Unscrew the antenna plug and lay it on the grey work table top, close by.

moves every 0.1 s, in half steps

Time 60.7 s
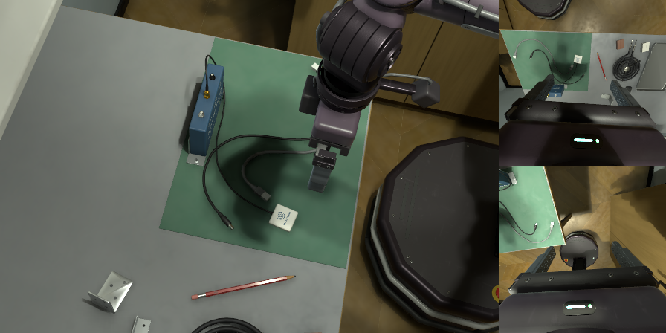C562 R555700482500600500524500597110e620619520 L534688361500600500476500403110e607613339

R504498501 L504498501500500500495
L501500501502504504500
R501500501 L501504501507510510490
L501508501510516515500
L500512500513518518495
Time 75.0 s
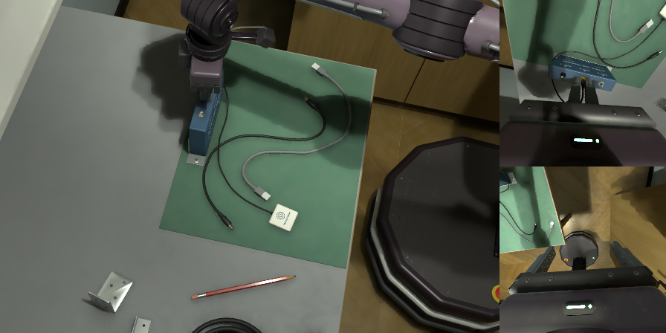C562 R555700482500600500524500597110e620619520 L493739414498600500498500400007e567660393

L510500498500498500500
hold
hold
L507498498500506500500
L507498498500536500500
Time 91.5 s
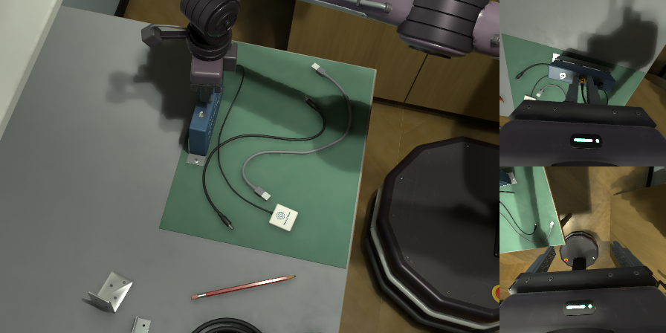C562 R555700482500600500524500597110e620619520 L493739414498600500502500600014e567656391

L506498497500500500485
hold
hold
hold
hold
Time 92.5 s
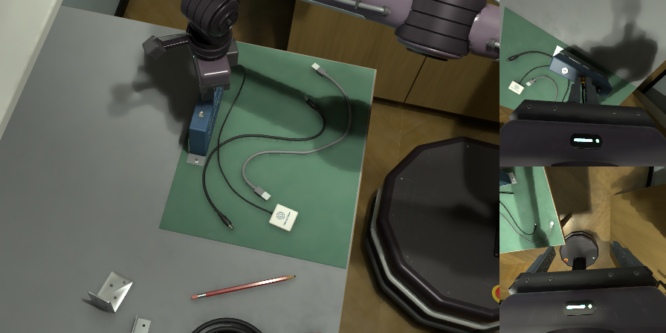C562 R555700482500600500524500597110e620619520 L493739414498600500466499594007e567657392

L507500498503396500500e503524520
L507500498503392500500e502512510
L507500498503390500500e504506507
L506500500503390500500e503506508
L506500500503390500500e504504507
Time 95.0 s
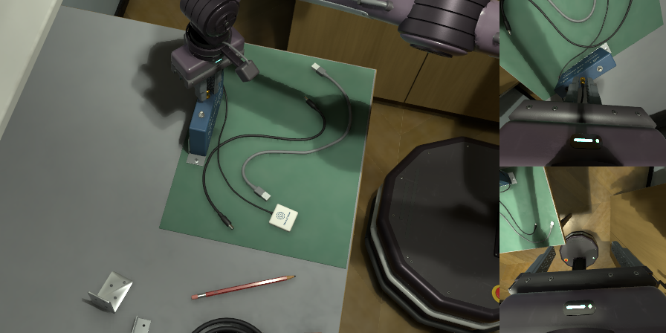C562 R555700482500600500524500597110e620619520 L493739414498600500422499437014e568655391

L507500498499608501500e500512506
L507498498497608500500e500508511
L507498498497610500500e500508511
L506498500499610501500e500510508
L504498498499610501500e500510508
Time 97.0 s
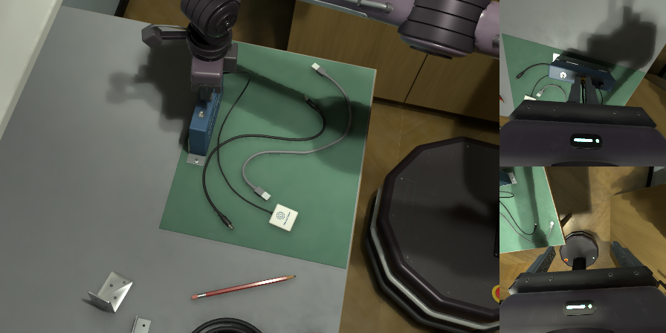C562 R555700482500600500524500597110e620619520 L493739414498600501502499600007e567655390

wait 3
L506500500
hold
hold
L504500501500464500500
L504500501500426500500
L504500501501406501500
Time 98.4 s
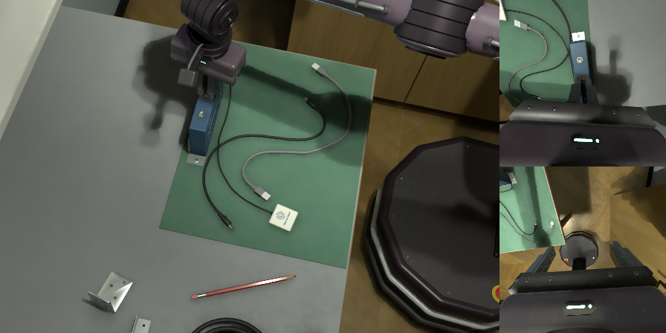C562 R555699482500600500524500597110e620619520 L493739414498600499408499540007e568659394

L506500500504390501500e502510504
L506500500503390500500e502506507
L506500500503390500500e502508507
L506500500503390500500e500508506
L506500500503390500500e502502504
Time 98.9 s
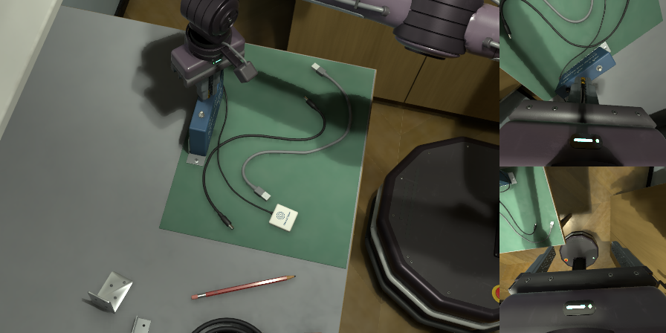C562 R555700482500600500524500597110e620619520 L493739414499600500427499432007e567660394

L506500500503392500500e500506506
L506500500501402501500e502508507
L506500500501418501510e502506504
L506500500503452500507
L506500500503482500500
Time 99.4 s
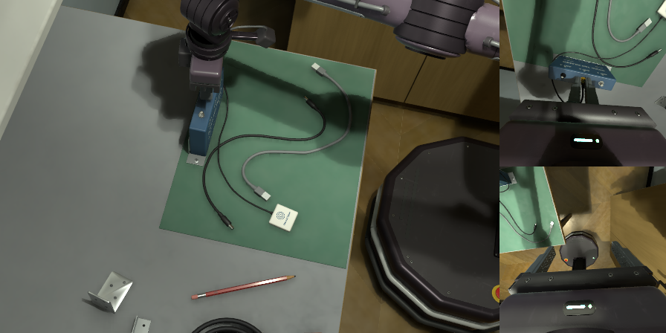C562 R555700482500600500524500597110e620619520 L493739414499600500497500400007e567660394

hold
hold
hold
hold
hold
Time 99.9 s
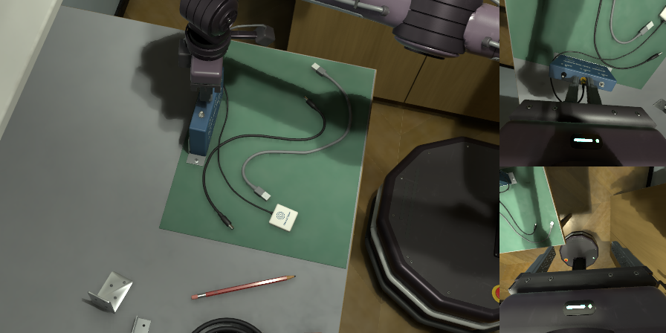C562 R555700482500600500524500597110e620619520 L493739415499600500499500400014e567660395

L507498498499508501500
L507496498499536501500
L507496498499568501500
L508498497500592500500
L508500497499604499500e498488496
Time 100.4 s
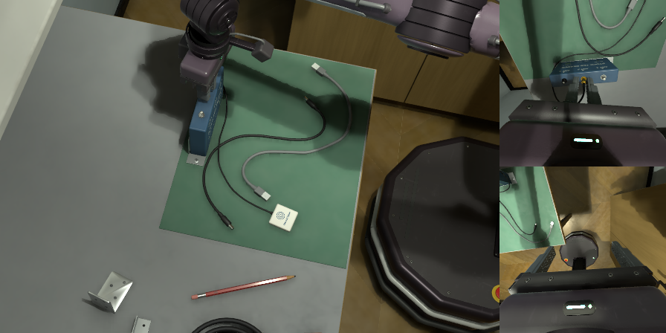C562 R555699482500600500524500597110e620619520 L493739415498600501454500411014e567656392

L506498497497608500500e500502508
L506498500499610501500e500510508
L506498500499608501500e500508506
L506498497499608501500e502506507
L506498497497610500500e500506511
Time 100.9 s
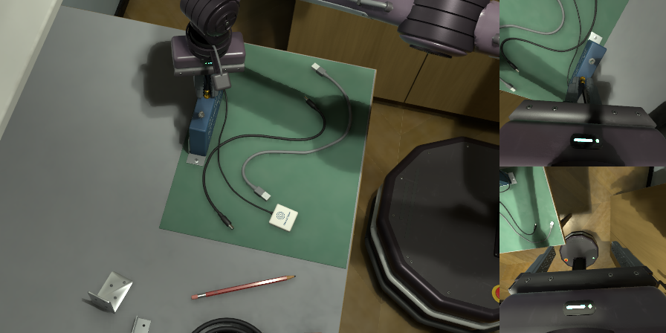C562 R555700482500600500524500597110e620619520 L493739415498600501400498494014e568655391

L507500498497610500500e500512514
L506500500499610501500e499512507
L504500498499608501500e499512507
L504498498499608501500e502508510
L506498500497608500500e499510513
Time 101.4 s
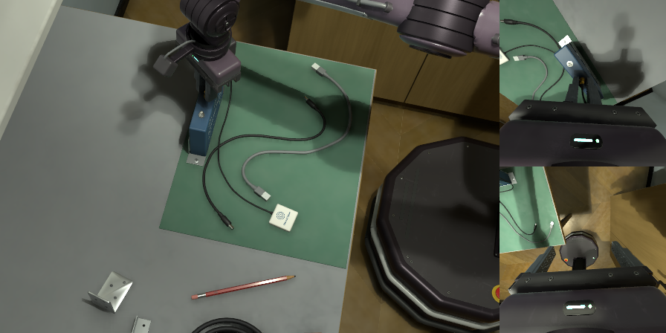C562 R555700482500600500524500597110e620619520 L493739415498600501444499583014e568655391

L507498498499600501500e502512510
L507498498499584501500
L506498497499548501500
L504498498500516500500
hold
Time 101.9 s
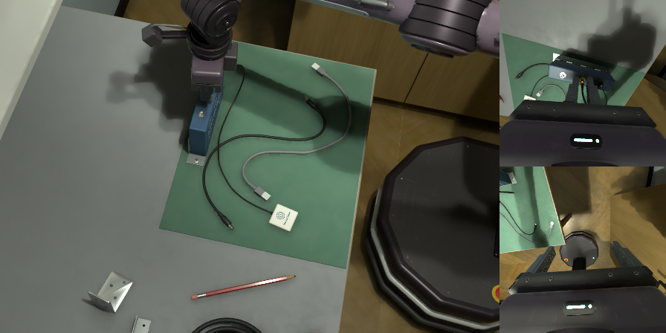C562 R555700482500600500524500597110e620619520 L493739414498600500502500600014e568654391

L506500500500500500485
hold
hold
hold
hold
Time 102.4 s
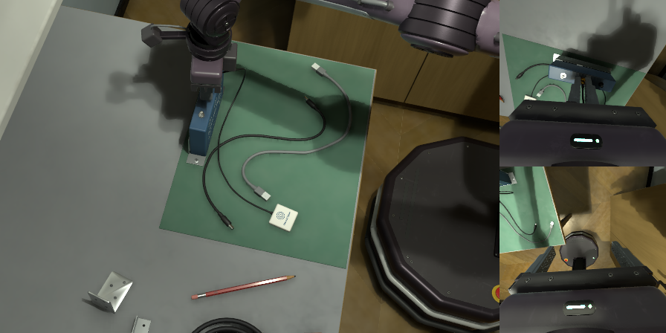C562 R555700482500600500524500597110e620619520 L493739414498600500502500600008e568654391

hold
L506498500500494500500
L506498500500464500500
L506498500501430501500
L506498500503408500500
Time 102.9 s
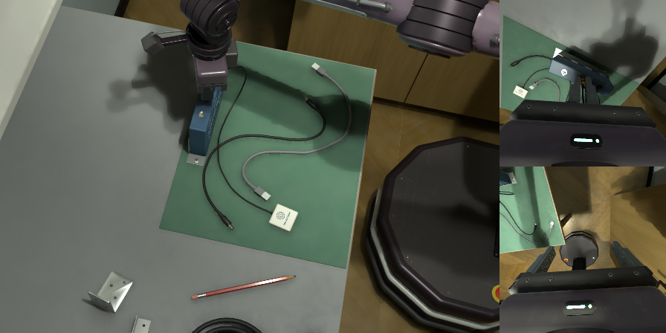C562 R555700482500600500524500597110e620619520 L493739414498600500483500598007e567656392

L506498500503396500500e499530524
L507498501501392501500e502518516
L507498501501390501500e500512511
L507498501503390500500e500506508
L507498501503390500500e502504507
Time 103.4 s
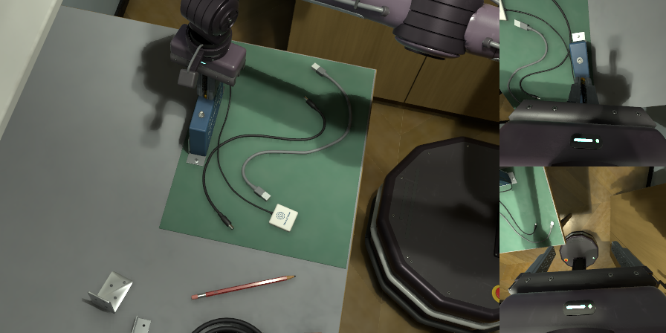C562 R555700482500600500524500597110e620619520 L493739414498600500408499539007e567660394

L504498501504390501500e500506503
L504498501504390501500e500510506
L504498501503390500500e502506510
L504498501501392501500e502504507
L504498501501392501500e500508508
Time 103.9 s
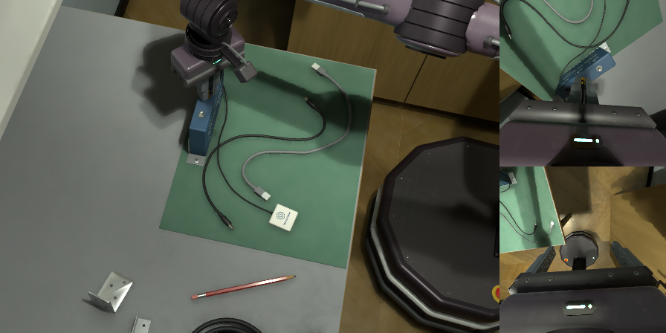C562 R555699482500600500524500597110e620619520 L493739414499600500426499432007e568660394

L504498501504392501500e502508504
L504498501504400501500e500504500
L504498501501416501510e499498501
L504498501501452501507
L504498501501484501500
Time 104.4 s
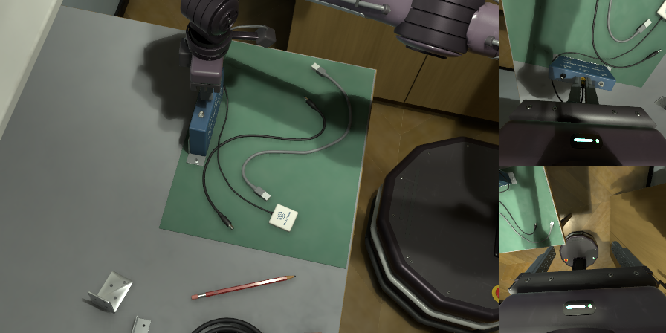C562 R555700482500600500524500597110e620619520 L493739414499600500497500400007e567659394

hold
hold
hold
L508498497500506500500
L508498497500536500500
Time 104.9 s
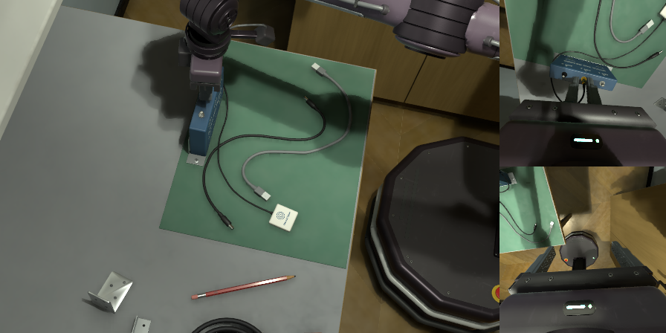C562 R555700482500600500524500597110e620619520 L493739415498600500498500400014e567659394

L507498498499568501500
L506498497499592501500
L506498497499604501500e501498501
L507500498497608500500
L506500500497608500500e500508511
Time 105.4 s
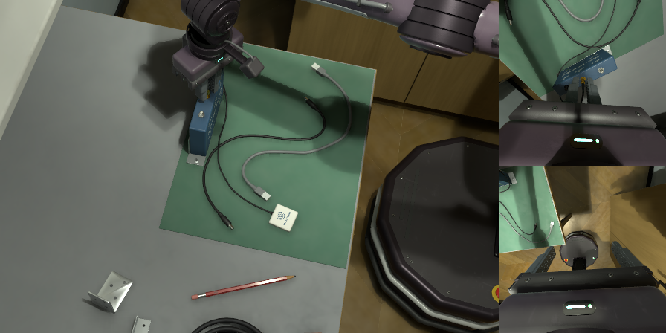C562 R555699482500600500524500597110e620619520 L493739415498600500423499437014e567654391

L506498500497610500500e499510510
L507498498497610500500e500512511
L506498497497610500500e500510511
L506500497499608501500e502514510
L506498500499608501500
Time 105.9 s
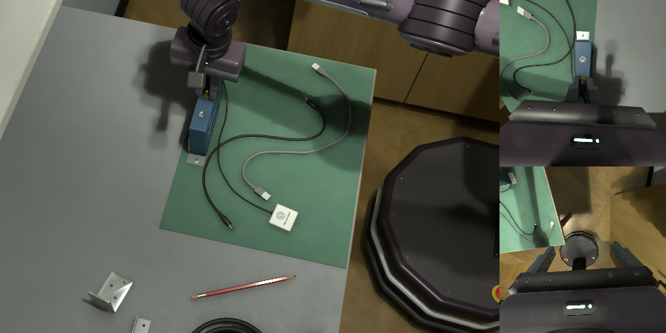C562 R555699482500600500524500597110e620619520 L493739415498600500406498535014e567655391

L504498498497610500500e499508510
L506498497497610500500e500514514
L506500500499608499500e497510509
L507498498499598501500e502510507
L507498498499582501500
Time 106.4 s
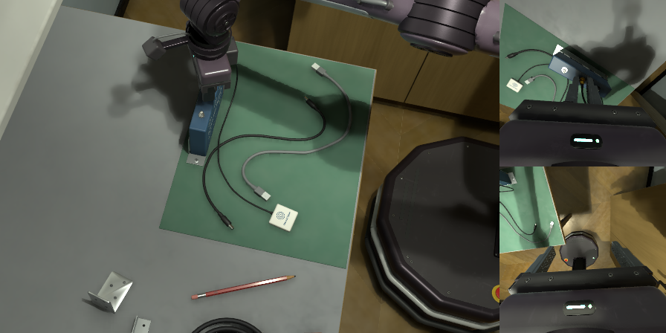C562 R555700482500600500524500597110e620619520 L493739415498600500480499598014e568655391

L506500497500548500500e500514511
L504498498500516500500
hold
L507498498500500500485
L507498498
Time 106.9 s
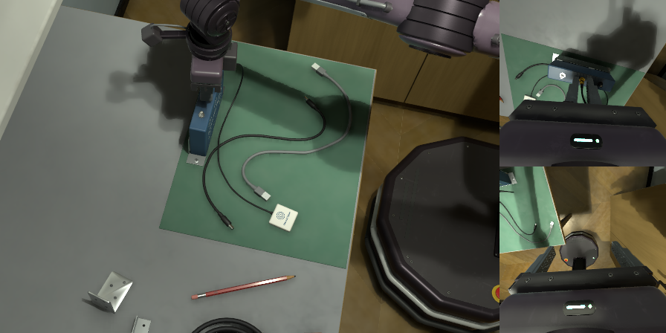C562 R555700482500600500524500597110e620619520 L493739415498600501502499600014e567655391

hold
hold
hold
hold
hold
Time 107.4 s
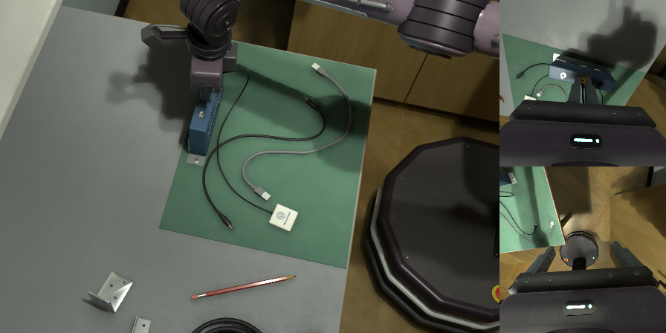C562 R555700482500600500524500597110e620619520 L493739414498600500502500600007e567655391

hold
L506498500500464500500
L506498500501428501500
L506498500501406501500
L506498500503396500500e499522518
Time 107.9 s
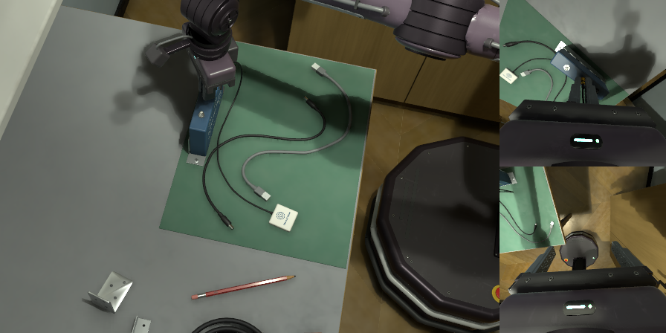C562 R555700482500600500524500597110e620619520 L493739414498600500449499586007e567659393

L506498500503390500500e502508510
L506498500503390500500e503506508
L506498500503390500500e502510510
L506498500501392501500e500506506
L506496500501402501500e500502503
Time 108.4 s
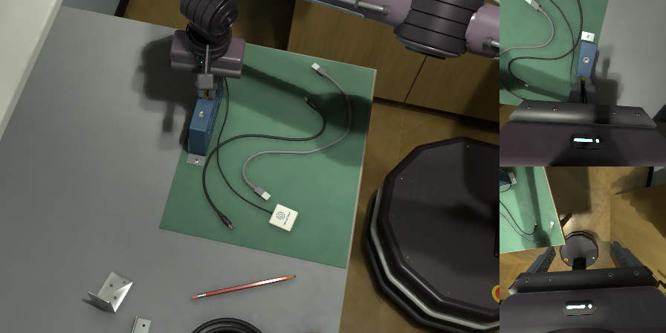C562 R555699482500600500524500597110e620619520 L493739414498600500400498500007e568659394

L506496500503418500500e500504506
L506494500501450501500
L506492500e501496501
hold
hold
